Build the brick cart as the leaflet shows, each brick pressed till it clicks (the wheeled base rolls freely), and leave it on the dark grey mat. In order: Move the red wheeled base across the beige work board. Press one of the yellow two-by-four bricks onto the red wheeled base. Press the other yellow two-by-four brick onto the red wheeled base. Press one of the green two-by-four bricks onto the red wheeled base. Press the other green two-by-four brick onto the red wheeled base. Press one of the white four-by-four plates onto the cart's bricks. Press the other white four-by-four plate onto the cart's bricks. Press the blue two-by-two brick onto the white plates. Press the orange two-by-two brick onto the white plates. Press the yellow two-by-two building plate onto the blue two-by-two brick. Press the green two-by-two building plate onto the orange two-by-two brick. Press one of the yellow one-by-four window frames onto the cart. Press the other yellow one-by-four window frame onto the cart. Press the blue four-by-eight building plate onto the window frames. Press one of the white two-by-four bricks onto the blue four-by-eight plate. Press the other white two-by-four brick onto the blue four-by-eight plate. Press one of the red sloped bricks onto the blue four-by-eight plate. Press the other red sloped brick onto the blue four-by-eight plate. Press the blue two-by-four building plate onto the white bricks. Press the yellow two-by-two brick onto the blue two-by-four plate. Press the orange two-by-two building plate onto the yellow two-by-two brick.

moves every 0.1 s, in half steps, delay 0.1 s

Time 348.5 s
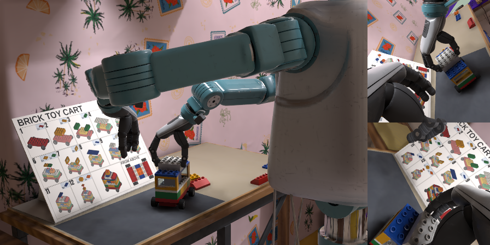C514 R487616605500600500404500527057t515510624i523582625m506582624e573570637 L461597574500600500480500402042t515482624i524424626m506425626e475538484

hold
hold
hold
Rt502525497i500488499m500488498
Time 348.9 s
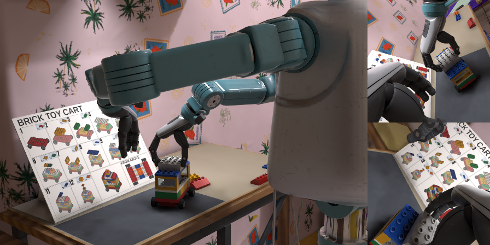C514 R487616605499600500404499527057t515510624i523582625m506582625e573570638 L461597574500600500480500402042t515482624i524424626m506425626e475538484

Rt500504500i500498500m500498500
Rt500499500i500501500m500501500
Rt500499500i500502500m500501500
Rt500499500i500502500m500502500
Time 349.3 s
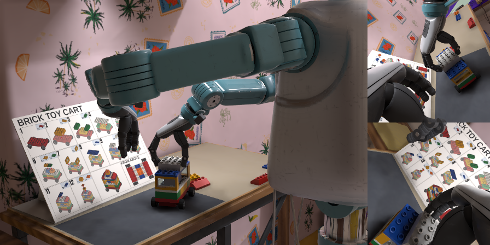C514 R487616605499600500404499527061t515507624i523583625m506583625e573570637 L461597574500600500480500402042t515482624i524424626m506425626e475538484

Rt500498500i500502500m500502500
Rt500493499i500507500m500508500
Rt500493500i500509500m500509500
Rt500496500i500506500m500506500
Ri500501500m500501500
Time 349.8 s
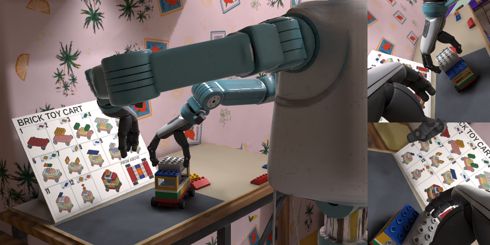C514 R487616605500600500404500527076t515501624i523592625m506592625e573570637 L461597574500600500480500402042t515482624i524424626m506425626e475538484

Rt500502500
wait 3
R502490501501498498500
R506468505500490497500
R514442508498484499500
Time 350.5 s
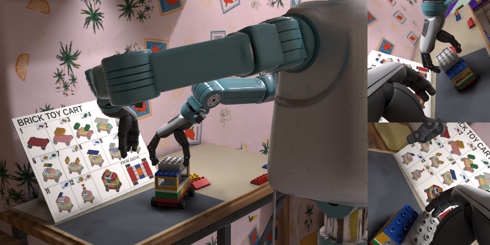C514 R487615605500600501403500525074t515502624i523591625m506591625e573569638 L461597574500600500480500402042t515482624i524424626m506425626e475538484

R524416514500480500500
R541412525500476500500
R566430539500468500500e550468575
R586456552498464499500
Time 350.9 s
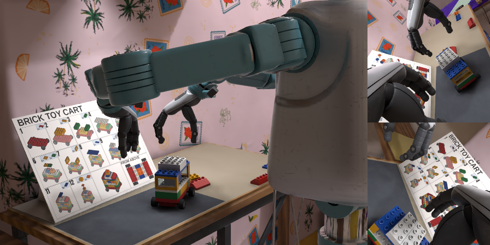C514 R494598609500600500400500509074t515502624i523591625m506591625e576564647 L461597574500600500480500402042t515482624i524424626m506425626e475538484

R598480560500464497500
R603494560500468497500
R604500562498470499500
R606502563498470499500
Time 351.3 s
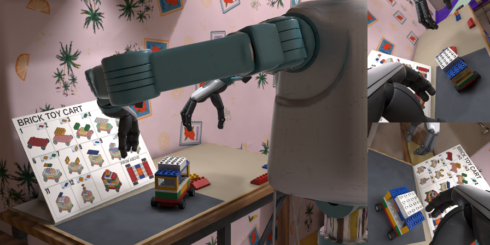C514 R514594621500600501401500485074t515502624i523591625m506591625e595561663 L461597574500600500480500402042t515482624i524424626m506425626e475538484

R606502563498470499500
R604504562500470497500
R604508562500466497500
R598524557498464499500
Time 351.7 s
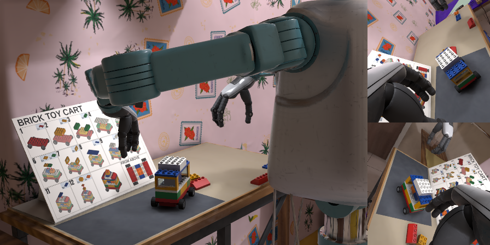C514 R537594634500600501407500463074t515502624i523591625m506591625e621557671 L461597574500600500480500402042t515482624i524424626m506425626e475538484

R581556549498466499500
R558588536498470499500
R534608522498472499500
R517612511500472500500e496530489
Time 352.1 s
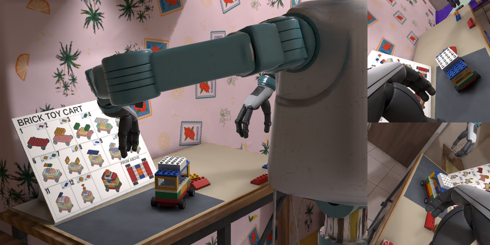C514 R552608643500600500418500442074t515502624i523591625m506591625e640554671 L461597574500600500480500402042t515482624i524424626m506425626e475538484

R509604505501474498500
R508590506503478500500
R508576503502482501500
R506556502500488500500
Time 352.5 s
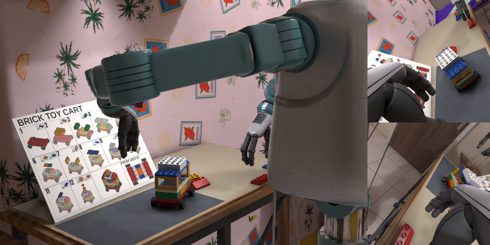C514 R554629644500600500430500429074t515502624i523591625m506591625e637561669 L461597574500600500480500402042t515482624i524424626m506425626e475538484

R502528501500494500500
hold
R500500500
hold
hold
